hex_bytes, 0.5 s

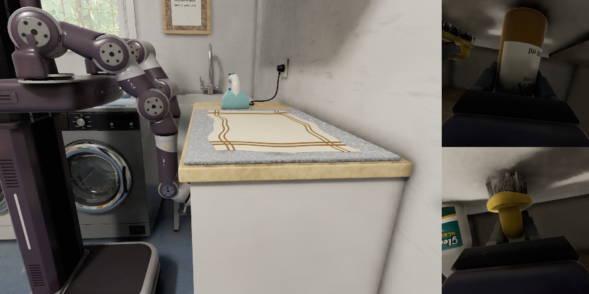R 28 480 768, 88 47 7, -8 0 100, 30. L -16 452 958, 90 41 -11, 12 1 99, 70. Camera 1064, 0 30 95, 100 0 0

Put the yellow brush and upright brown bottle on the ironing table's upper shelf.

7F4801812800800800B9E7ED7F380F8008008004D1
